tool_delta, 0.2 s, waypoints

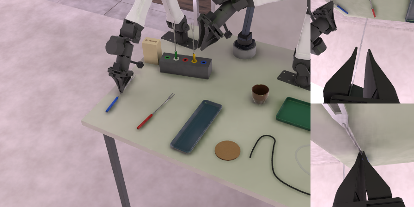R -256 1168 1364, -30 78 -54, 89 3 -45, 3. L 80 992 1378, -75 51 -41, 50 5 -86, 18. Camera 1188, -7 68 73, 100 10 0

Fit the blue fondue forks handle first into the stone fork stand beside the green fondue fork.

R492497478500500488497 L500500500
